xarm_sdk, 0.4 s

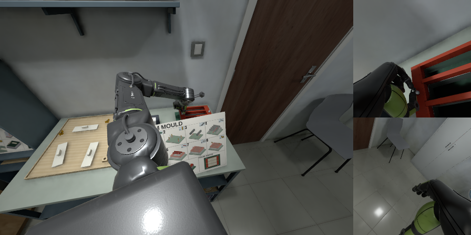R 331 -378 1210, 0 0 -100, 100 1 0, 96, tips 15 -12 123, 21 106 124, 4 106 125, -13 107 122, -28 104 102. L 342 633 897, -1 -3 -100, -3 -100 3, 2, tips 17 -34 106, 18 -58 110, 6 -44 64, -10 -42 57, -22 -41 52. Base. Head 66 43. Camera 55 76 1435, 30 67 -68, 91 -41 0
right.set_servo_cartesian([330.7, -378.3, 1210.3, 179.8, 0.0, 90.5])
right.set_gripper_position(850)
right.move_thumb(15.0, -12.1, 123.1)
right.move_index(21.1, 105.7, 124.2)
right.move_middle(4.0, 106.3, 125.3)
right.move_ring(-12.5, 106.7, 121.6)
right.move_little(-28.1, 104.4, 102.2)
left.set_servo_cartesian([342.1, 633.4, 897.3, 178.1, 0.4, -1.8])
left.set_gripper_position(18)
left.move_thumb(17.1, -33.9, 106.1)
left.move_index(18.1, -57.6, 109.8)
left.move_middle(6.5, -44.4, 64.4)
left.move_ring(-10.4, -42.3, 57.0)
left.move_little(-21.6, -40.9, 52.1)
base.move(0.0, 0.0, 0.0)
head.move(65.9, 43.1)

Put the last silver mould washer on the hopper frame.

right.set_servo_cartesian([330.9, -378.3, 1210.3, 179.8, 0.0, 90.5])
right.move_thumb(14.9, -12.0, 123.1)
left.set_servo_cartesian([342.5, 633.4, 894.6, 178.1, 0.4, -1.8])
left.set_gripper_position(0)
left.move_thumb(16.7, -37.7, 104.1)
left.move_index(19.3, -50.3, 105.6)
left.move_middle(6.5, -44.5, 64.4)
left.move_ring(-10.6, -42.5, 56.7)
left.move_little(-20.8, -40.0, 52.7)
